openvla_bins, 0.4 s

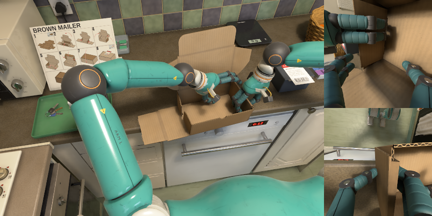R 302 -3 805, -15 66 74, -95 10 -28, 6, tips 0 -8 143, 12 15 145, -12 15 145. L 234 -65 806, 73 15 66, -59 62 51, 106, tips 0 63 145, 12 -61 147, -12 -60 147. Base. Camera 1617, -5 -62 -79

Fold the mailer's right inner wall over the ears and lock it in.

130 128 129 125 119 135 0 128 129 128 128 127 128 128 127 128 128 128 128 128 128 128 221 128 127 128 128 128 128 128 128 128 128 128 128
